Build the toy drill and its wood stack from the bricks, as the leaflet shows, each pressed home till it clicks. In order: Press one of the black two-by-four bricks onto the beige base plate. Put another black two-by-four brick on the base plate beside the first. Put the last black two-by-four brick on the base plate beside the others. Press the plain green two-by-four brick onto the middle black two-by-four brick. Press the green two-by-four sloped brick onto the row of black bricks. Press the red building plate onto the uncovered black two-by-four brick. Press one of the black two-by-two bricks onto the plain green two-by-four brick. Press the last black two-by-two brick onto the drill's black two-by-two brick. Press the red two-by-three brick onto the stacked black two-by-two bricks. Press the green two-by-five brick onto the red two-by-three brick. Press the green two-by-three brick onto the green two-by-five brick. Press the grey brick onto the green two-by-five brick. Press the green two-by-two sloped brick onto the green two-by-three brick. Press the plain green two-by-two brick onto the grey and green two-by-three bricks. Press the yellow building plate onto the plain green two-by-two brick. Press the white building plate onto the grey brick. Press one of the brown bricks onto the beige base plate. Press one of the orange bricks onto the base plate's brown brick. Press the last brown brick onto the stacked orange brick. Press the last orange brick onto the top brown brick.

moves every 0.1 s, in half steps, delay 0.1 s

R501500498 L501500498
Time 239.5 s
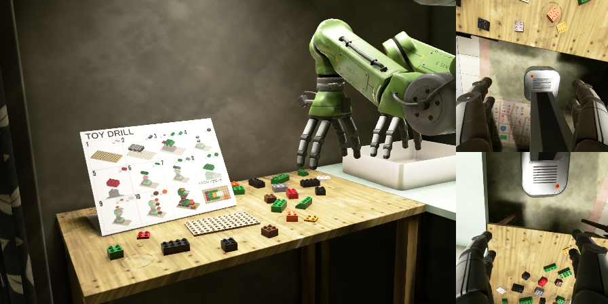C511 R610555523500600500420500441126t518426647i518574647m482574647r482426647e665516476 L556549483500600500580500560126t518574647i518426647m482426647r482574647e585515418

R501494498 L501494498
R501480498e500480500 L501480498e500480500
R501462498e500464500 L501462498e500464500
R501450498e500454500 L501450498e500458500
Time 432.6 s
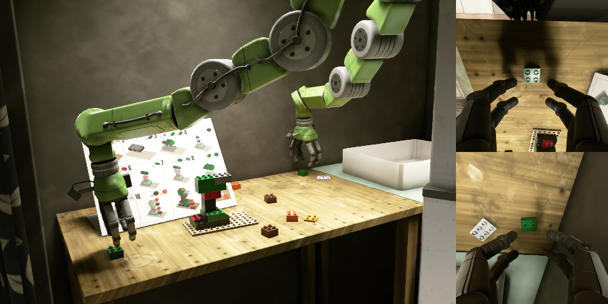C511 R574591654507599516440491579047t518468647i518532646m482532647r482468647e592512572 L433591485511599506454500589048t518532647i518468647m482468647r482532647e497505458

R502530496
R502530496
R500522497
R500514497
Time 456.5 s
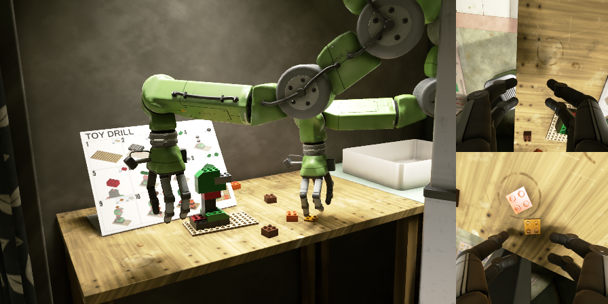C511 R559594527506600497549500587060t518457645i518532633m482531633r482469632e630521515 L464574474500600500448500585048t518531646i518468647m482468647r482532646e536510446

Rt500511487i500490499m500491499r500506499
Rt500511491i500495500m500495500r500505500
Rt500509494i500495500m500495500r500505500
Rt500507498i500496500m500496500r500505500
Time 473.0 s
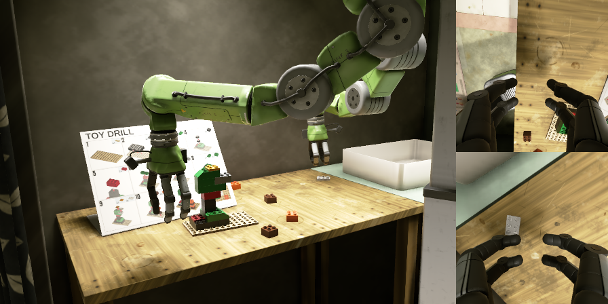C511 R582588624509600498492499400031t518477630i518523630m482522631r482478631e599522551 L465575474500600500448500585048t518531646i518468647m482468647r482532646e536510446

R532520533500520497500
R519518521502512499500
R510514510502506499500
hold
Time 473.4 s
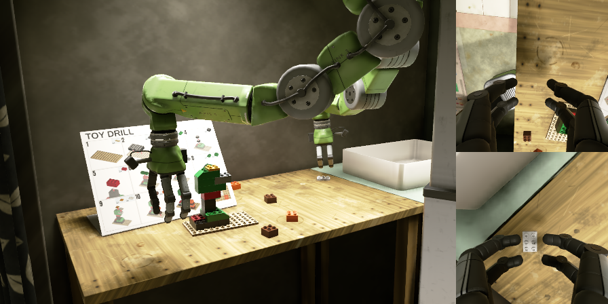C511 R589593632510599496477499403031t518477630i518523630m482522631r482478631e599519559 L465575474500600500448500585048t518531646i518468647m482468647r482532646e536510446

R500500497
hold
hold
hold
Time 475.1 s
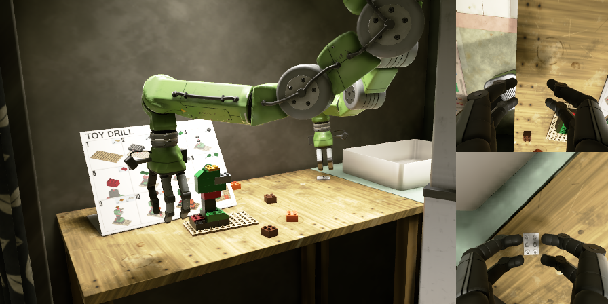C511 R589596632510599497476499403024t518480630i518520630m482520630r482480630e599519560 L465575474500600500448500585048t518531646i518468647m482468647r482532646e536510446

R503522497t500505498i500491497m500491496r500509496
R502516499t500499500i500499500m500499500r500501500
R500510500t500504499i500494498m500495498r500505498
R500506497t500499502i500504502m500505503r500495503
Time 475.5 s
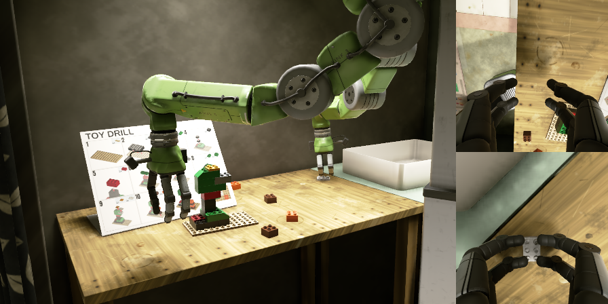C511 R590601632510599498476500403016t518483629i518515628m482514628r482486628e599520561 L465575474500600500448500585048t518531646i518468647m482468647r482532646e536510446

R500504497
R500506497
R502506499
R502504499
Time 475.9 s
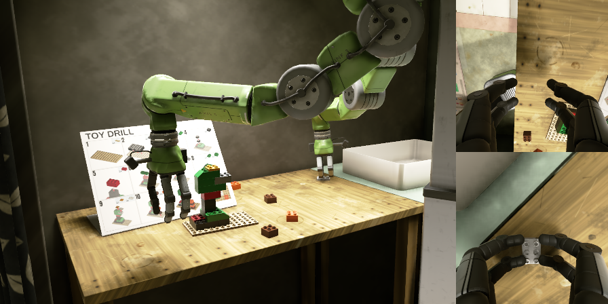C511 R590603632510599498476500403020t518482631i518518630m482518631r482482630e599520561 L465575474500600500448500585048t518531646i518468647m482468647r482532646e536510446

hold
Rr500498502
Rr500497502
hold
Rt500504500i500498501m500497500r500501502
R500506497t500505500i500496501m500495500r500503502
R500508497t500505500i500495500m500495500r500504501
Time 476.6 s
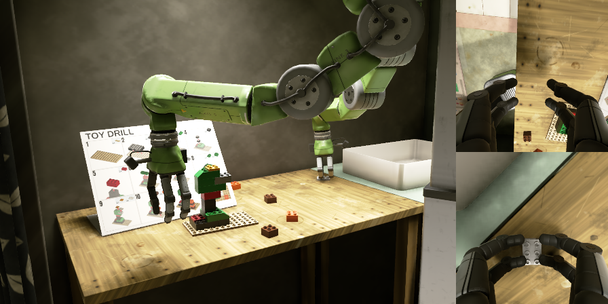C511 R590603633510599498476501403018t518484631i518518631m482517631r482484629e599520561 L465575474500600500448500585048t518531646i518468647m482468647r482532646e536510446

Rt500504500i500495500m500499500r500499502
R501506494t500503500i500494500m500499499
Rt500503500i500495500
Rt500503500i500495500
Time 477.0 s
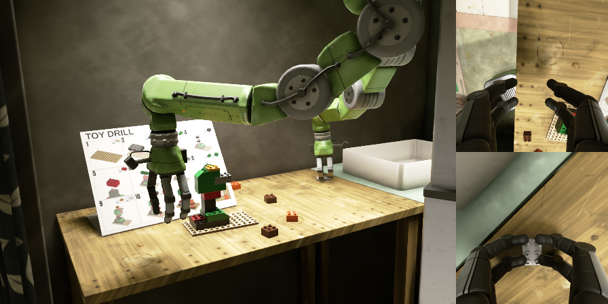C511 R590603633510599498476501403007t518489631i518511631m482517630r482483631e599520561 L465575474500600500448500585048t518531646i518468647m482468647r482532646e536510446

Rt500503500i500494500
Rt500503500i500495500r500499500
Rt500503499
R502502496t500504499
Ri500498499
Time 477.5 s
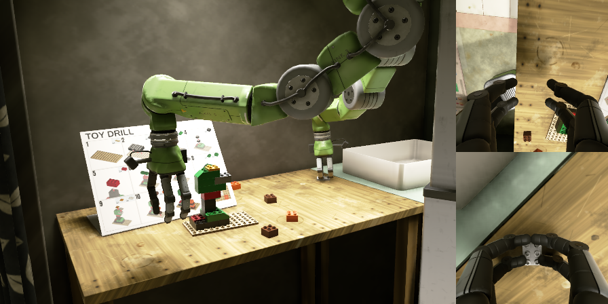C511 R590603633510599498476501403000t519493631i518506632m482516630r482483630e599520561 L465575474500600500448500585048t518531646i518468647m482468647r482532646e536510446

Rt500500498i500496497m500498499r500503499
Ri500495497m500497499
Rt500500499
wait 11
R502490496 L502488499t500495500i500505500m500505500r500495500
R499476493 L501476502502500499500
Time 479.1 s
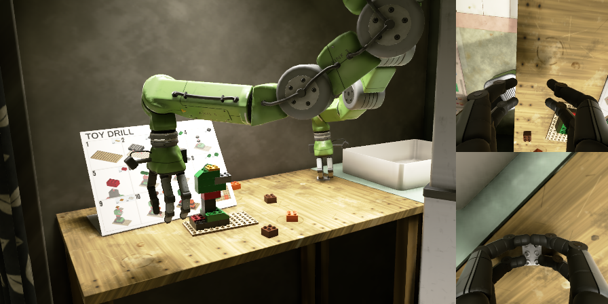C511 R590603632510599498476500403000t519492630i518504630m482516630r482483630e599520561 L465574474500600500448500585047t518531646i518468647m482468647r482531646e536510446

R487454484500498500500 L503464513503502497500t500495500i500505500m500505500
R475440469500496500500t500501499i500498498 L508456529505502493500t500495500i500505500m500505500r500496500
R459440449500492500500 L516460554509504485500t500495500i500505500m500505500r500496500
R441450430500488500500 L519470577512508480500t500495500i500505500m500505500r500496500
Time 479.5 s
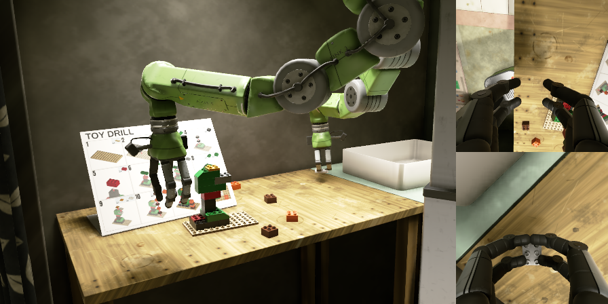C511 R586594628510599499478501403000t519491630i518504630m482516630r482483630e599521556 L466567479504600502449500586034t518524646i518474647m482475646r482526646e535507446

R430460420499486498500 L522476590512510477500t500496500i500505500m500505500r500496500
R429468418497486500500 L524478596512510477500t500496500i500505500m500505500r500496500
R429472418498486501500 L524476596514510476500t500496500i500505500m500505500r500496500
R429474416498484501500 L524476594514510476500t500496500i500505500m500505500r500496500
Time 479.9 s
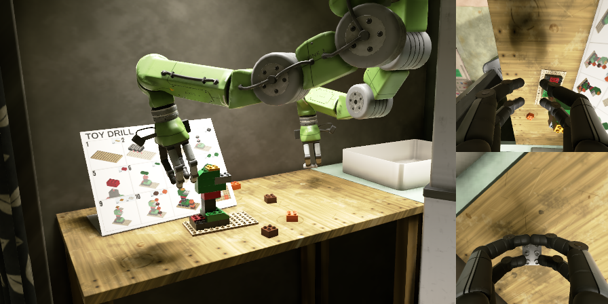C511 R573586614511599500486501401000t518492630i518505630m482516630r482483630e598524543 L470562497518598509454501589024t518519646i518479647m482480647r482522646e526504453

R429474416497484500500 L522480588512508477500t500496500i500505500m500505500r500496500
R429472416497486500500 L519484577509506480500t500496500i500505500m500505500r500496500
R428472417498486501500 L513492561507506484500t500496500i500505500m500505500r500496500
R428472417498486501500 L511504545508504488500t500496500i500505500m500505500r500496500
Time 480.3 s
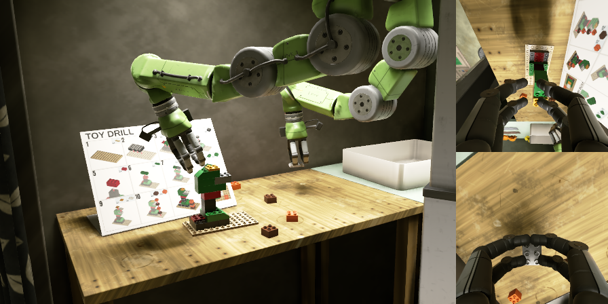C511 R556580594511599501499501400000t518492630i518505630m482516630r482483630e597525534 L476557518537592514461501592012t518514646i518486647m482486647r482517646e517500463

R429472416498486501500 L510510525t500496500i500505500m500505500r500496500
R429472416498486501500 L509510511503500497500t500496500i500506500m500505500r500496500
R429472416498484501500 L506506501t500496500i500506500m500505500r500496500
R429472416497484500500 L503502497t500496500i500505500m500505500r500496500
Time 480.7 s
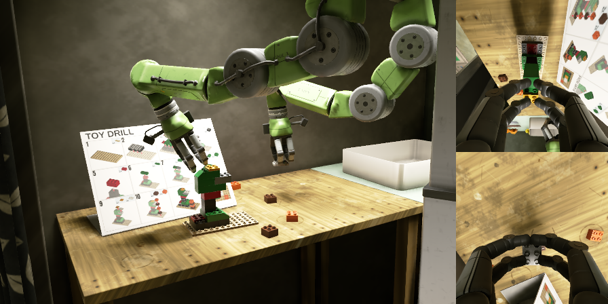C511 R541574577510599502509501400000t518491630i518505630m482516630r482483630e595524530 L477559523541590516462500593001t518509646i518492647m482492647r482512646e514501466

R429472418497486500500 Lt500496500r500496500
R429472418498486501500 Lm500502500r500496500
R429472418498486501500 Lr500495500
R429472418498486501500i500497499 Li500504498m500502499r500499499
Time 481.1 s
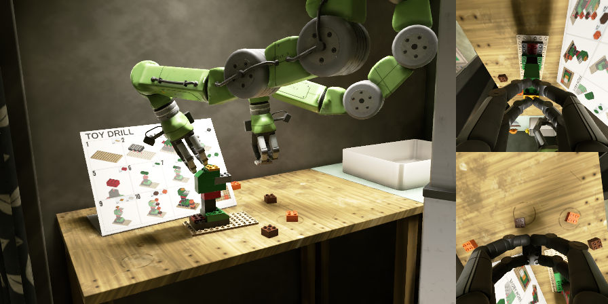C511 R525568560510599503520501402000t518491630i518505630m482516630r482483630e589521528 L477560523541590517462500593000t518506647i518493648m482495647r482509647e514501466

R429472418498486501500 Lt501495498i500508496m500507497r500495497
R432474419498486501500
R436478423498486501500 Lt500495498r500495498
R443486430498488501500 Lt500495498
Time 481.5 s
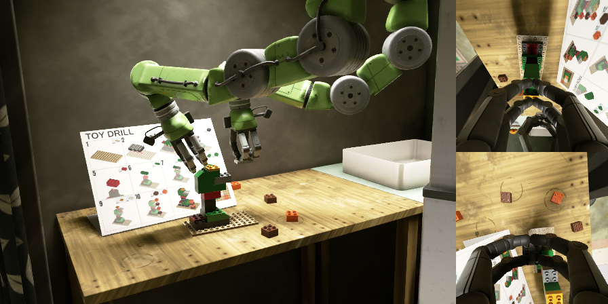C511 R510563543510599504530501405000t518491630i518504630m482516630r482483630e579518525 L477560523541590517462500593000t519506647i518494647m482496647r482508646e514501466

R456500446498490501500
R470514463498492501500
R484518480 Lt500496498i500507497m500505498
R495516494
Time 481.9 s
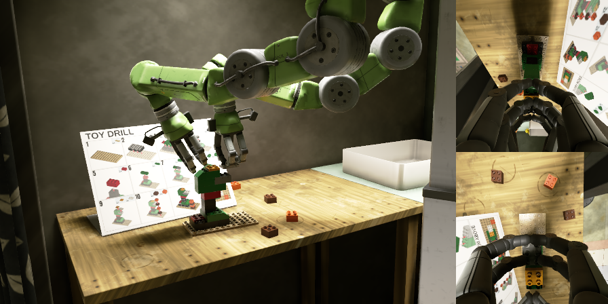C511 R501564532510599504537500407000t518491630i518504630m482516630r482483630e570516522 L477560523541590517462500593000t518506647i518494647m482496647r482508646e514501466

Li500506497
R503502500
Lt500497498
Lr500496498
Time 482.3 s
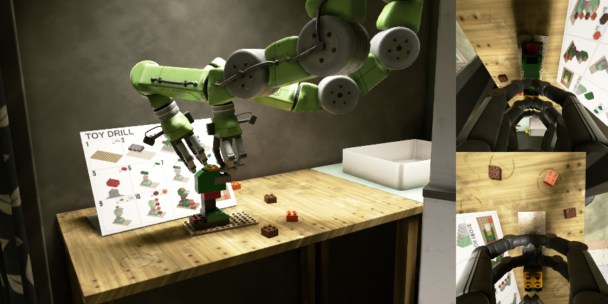C511 R500566532510599504537500407000t518491630i518504630m482516630r482483630e570517522 L477560523541590517462500593000t518506647i518494647m482496647r482508646e514501466

R503498500
hold
Ri500498498 Lm500504497
hold
R504498502 Li500505498m500504498
Ri500498499 L504498502t500497498
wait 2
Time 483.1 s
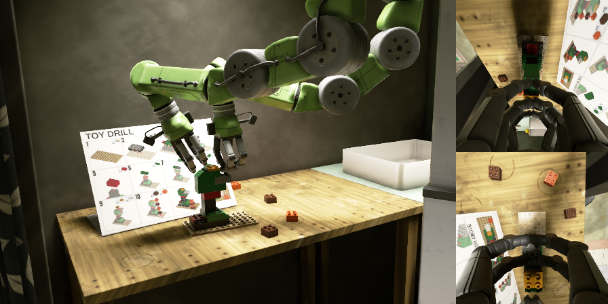C511 R500566532510599504537500407000t518491630i518504630m482516630r482483630e570517522 L477560523541590517462500593000t518506646i518494647m482496646r482508646e514501466

hold
Lt500497499m500504498
Li500504498
hold
hold
hold
Ri500497499 Lt500498499
Lr500497499
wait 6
R502500499
R500500497 L503500497
R497502497
R497502497 L502502499
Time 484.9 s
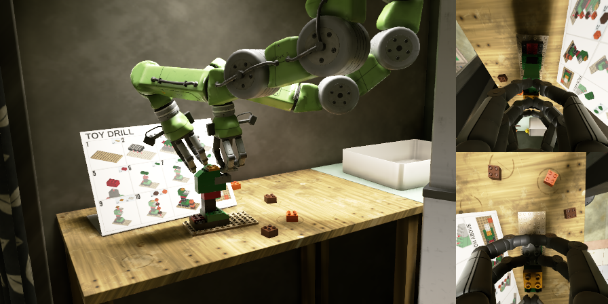C511 R500566532510599504537500407000t518491630i518504630m482516630r482483630e570517522 L478560523541590517462500593000t518507646i518494647m482496646r482509646e514501466

R497500497
R499500498i500498498 L503502500498502501500
R502502499 L504502499
R502502499 L503502497
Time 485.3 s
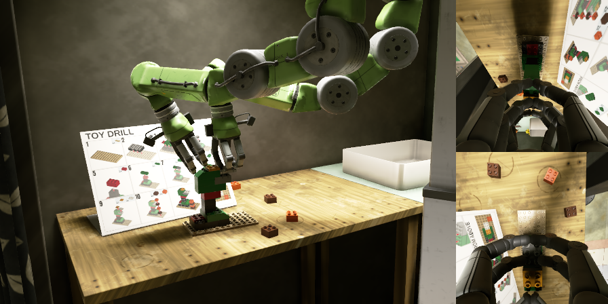C511 R499566531510599504537500407000t518491630i518504630m482516630r482483630e569517522 L477560523541590516463500593000t518507646i518494647m482496646r482509646e514501466

R502502499 L503502497
R502502499 Lm500503498
R503502500
R503502500 L502500499
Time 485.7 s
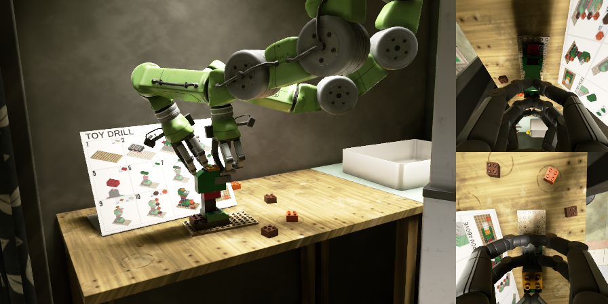C511 R499567531510599504537500407000t518491630i518504630m482516630r482483630e569517522 L478561522541590516463500593000t518507646i518494647m482495646r482508646e514502466

L502504499
R503502500 L503508500
R503504500 L504512499
R503506500 L504514499
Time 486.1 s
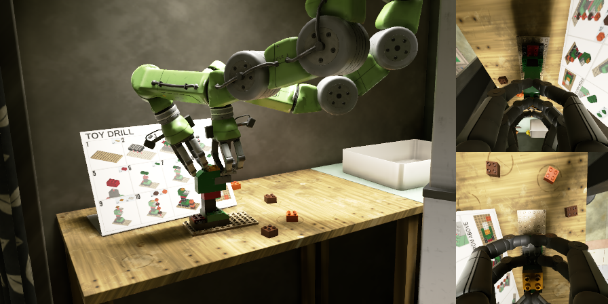C511 R499567531509599504537500407000t518491630i518504630m482516630r482483630e569517522 L477562523541590516463500593000t518507646i518494647m482495646r482508645e514502466

R503510500 L505522496
R504514499 L506526495t500498498
R504518499499502498500 L505526493r500499500
R503522500 L505526493
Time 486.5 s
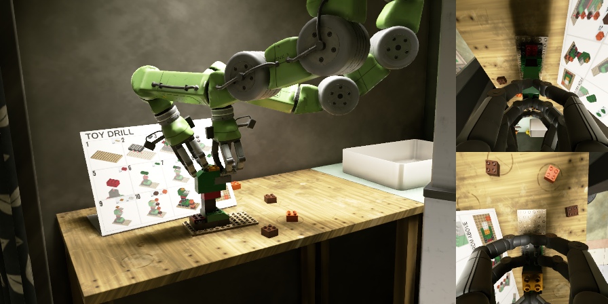C511 R499568531508600504537501407000t518491630i518504630m482516629r482483629e569518522 L478563523541590517463499593000t518507646i518494647m482495645r482507644e514502466

R503520500m500498500 Lr500499501
Lm500502500
Lr500499501
Lm500501500
R503508500
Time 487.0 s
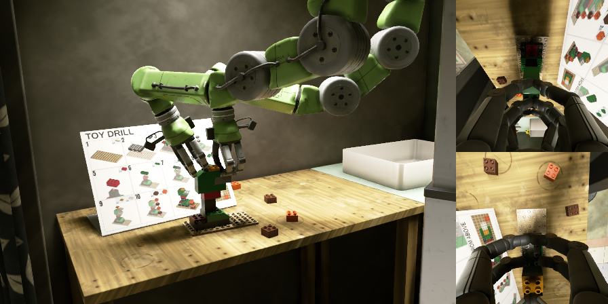C511 R499569531507600503536500407000t518491630i518504630m482517628r482483628e570518522 L478563523541590518463499593000t518507645i518494646m482496644r482508643e513502466

R503500500 Lr500500501
L505524493497502503500
R503502500 Li500503499r500500502
Lm500500501
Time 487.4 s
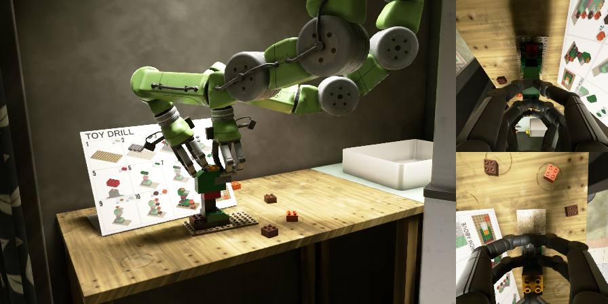C511 R499568531509600503536500407000t518491630i518504630m482516629r482483629e569518522 L478563523541589518463499593000t518508645i518495646m482496644r482508642e514503466

Lr500501502
Lm500499501
Ri500497499
hold
Lr500502502
Lm500498501
R503502500t500501500i500499499 Lt500498499i500502499
R503500500500500500500t500495500i500506500m500501500r500499500 Lr500502502
R504498499t500489501i500515501m500505501r500496501
Rt500486502i500517501m500507501r500494501 L505522493m500497501r500503502
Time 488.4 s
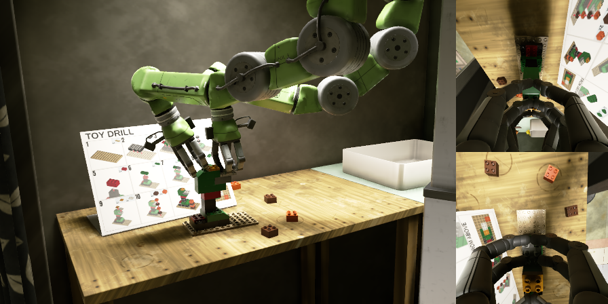C511 R499568531509600503536500407000t518490630i518505630m482516630r482483630e569518522 L478563523541590517463499593000t518508645i518495646m482496643r482508642e514503466

Rt500490501i500513500 L505520493
Rr500496500 L505516496t500495499i500506498m500501501r500499502
Rt500499499m500501500r500497500 L505510496t500486493i500519490m500515493r500485495
L505504496497500500500t500477488i500530480m500526484r500474487
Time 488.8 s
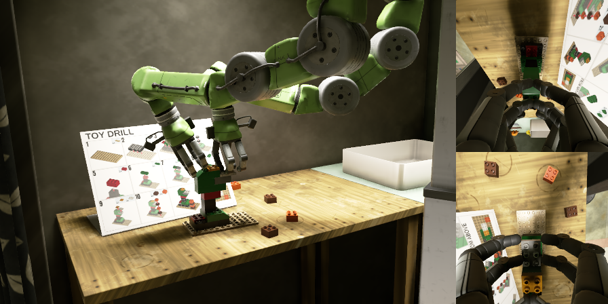C511 R500568531509600503536500407029t518477631i518521631m482523631r482478630e570518522 L477563523540590517463499593000t518507645i518495646m482496643r482508642e514503466

R500498500i500501500r500500501 L505502496t500476486i500533478m500529481r500471484
Rr500501500 Lm500529481
Lm500530481r500472484
Lt500501501i500500501m500496503r500506504
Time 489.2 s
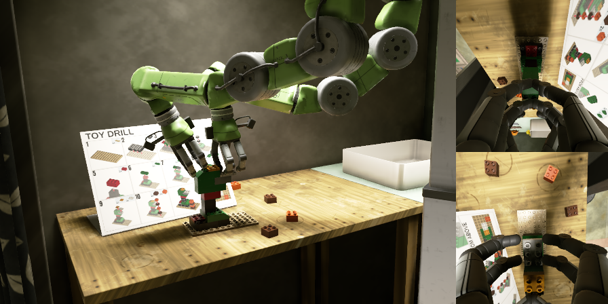C511 R499568531509600503536500407030t518477631i518523631m482523631r482476631e570518522 L477563523541590516463500593000t518505645i518495645m482497643r482506642e514502466

Lt500500502m500498503r500504504
R503496500 L503500497t500509501i500490501m500488502r500509504
R503488503 L499494493t500514500i500486500m500484501r500515503
R506480513500494500500 L498488481498498501500t500518500i500482500m500477501r500522502
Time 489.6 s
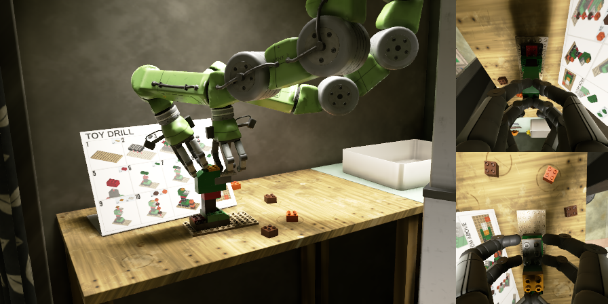C511 R499568531509600503536500407030t518477631i518523631m482523631r482477631e570518522 L477562522541590516463500593000t518508647i518492647m482494646r482509645e514502466

R514478533500484500500 L500482459498496504500t500518500i500481500m500477500r500525500
R524488555502472499500 L510488436498492507500t500513500i500485500m500485500r500515500
R532504575502460499500 L526508420498486507500r500506500
R538520588502450499500 L541532423496478508500i500496500m500498501r500499500
